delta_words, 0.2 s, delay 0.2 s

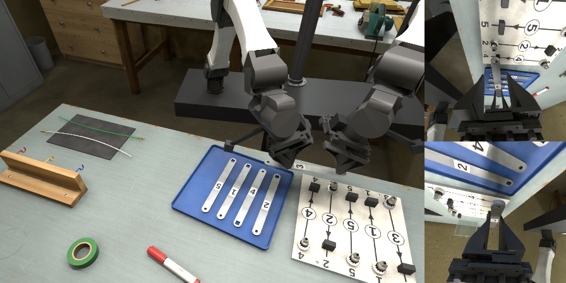R 187 505 440, 63 77 -11, 16 1 99, 19. L 305 485 421, -35 94 7, -17 1 -99, 48. Camera 604, 0 70 71, 100 0 0

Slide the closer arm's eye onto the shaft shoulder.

R right 0 close 10 L left 4 down 25 near 6 tipnear 1
